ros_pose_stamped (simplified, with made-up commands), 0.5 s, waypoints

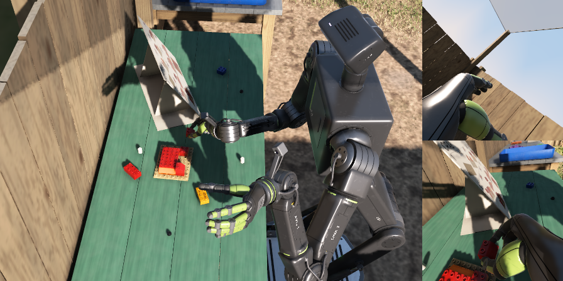R 473 -252 88, 68 -10 -72, -13 -99 1, 15, tips 17 27 124, 16 67 125, 7 45 63, -10 43 56, -22 42 51. L 433 446 622, 98 9 16, 14 -92 -35, 96, tips 15 12 123, 21 -106 124, 4 -106 125, -13 -107 122, -28 -104 102. Base. Camera 457 1074 1512, -3 -67 -74, -100 3 2
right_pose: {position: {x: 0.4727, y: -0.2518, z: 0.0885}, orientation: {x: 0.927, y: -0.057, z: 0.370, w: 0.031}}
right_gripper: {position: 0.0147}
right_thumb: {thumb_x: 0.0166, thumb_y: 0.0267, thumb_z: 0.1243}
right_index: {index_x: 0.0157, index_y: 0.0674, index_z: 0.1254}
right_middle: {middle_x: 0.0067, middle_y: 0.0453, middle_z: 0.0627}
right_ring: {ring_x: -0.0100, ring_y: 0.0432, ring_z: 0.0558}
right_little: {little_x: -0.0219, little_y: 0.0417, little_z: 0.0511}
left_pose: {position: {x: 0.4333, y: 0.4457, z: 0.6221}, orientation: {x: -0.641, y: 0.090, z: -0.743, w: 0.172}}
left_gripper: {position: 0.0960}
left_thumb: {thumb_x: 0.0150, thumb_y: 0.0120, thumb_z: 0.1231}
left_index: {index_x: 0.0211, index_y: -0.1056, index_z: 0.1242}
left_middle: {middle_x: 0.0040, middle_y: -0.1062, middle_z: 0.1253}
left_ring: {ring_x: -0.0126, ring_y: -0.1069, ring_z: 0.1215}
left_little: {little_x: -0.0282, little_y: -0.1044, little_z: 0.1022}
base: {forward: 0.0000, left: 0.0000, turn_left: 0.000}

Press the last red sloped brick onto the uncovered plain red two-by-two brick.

right_pose: {position: {x: 0.4935, y: -0.2086, z: 0.0698}, orientation: {x: 0.926, y: -0.067, z: 0.371, w: 0.033}}
right_gripper: {position: 0.0004}
right_thumb: {thumb_x: 0.0184, thumb_y: 0.0459, thumb_z: 0.1191}
right_index: {index_x: 0.0181, index_y: 0.0485, index_z: 0.1195}
right_middle: {middle_x: 0.0067, middle_y: 0.0445, middle_z: 0.0625}
right_ring: {ring_x: -0.0101, ring_y: 0.0435, ring_z: 0.0555}
right_little: {little_x: -0.0215, little_y: 0.0418, little_z: 0.0513}
left_pose: {position: {x: 0.4331, y: 0.4456, z: 0.6222}, orientation: {x: -0.641, y: 0.090, z: -0.743, w: 0.172}}
base: {forward: 0.0000, left: -0.0001, turn_left: 0.000}
